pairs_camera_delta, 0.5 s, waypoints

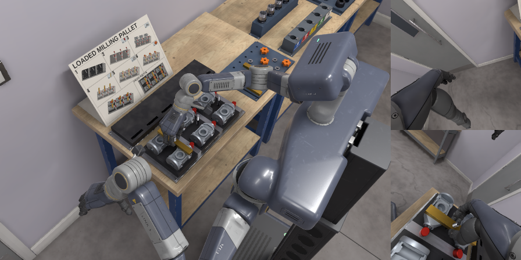R -81 40 1385, -3 59 81, -60 63 -49, 17, tips 15 30 125, 23 62 126, 6 61 126, -10 42 56, -22 41 51. L -242 217 1000, 4 69 73, 97 15 -20, 96, tips 15 12 123, 21 -106 124, 4 -106 125, -13 -107 122, -28 -104 102. Base. Camera 1215, 3 -59 -81

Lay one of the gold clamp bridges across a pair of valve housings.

R: position x=+2 y=-14 z=-17 rotation rx=+0.1 ry=+0.2 rz=+0.0 grip=+20 thumb thumb_x=+0 thumb_y=-11 thumb_z=-1 index index_x=+0 index_y=+13 index_z=-1 middle middle_x=+0 middle_y=+13 middle_z=-1 ring ring_x=+0 ring_y=-2 ring_z=+3 little little_x=+0 little_y=-1 little_z=+3 | L: position x=+0 y=+0 z=+0 rotation rx=-0.1 ry=+0.0 rz=+0.0 | base forward=+0 left=+0 turn_left=+0.0
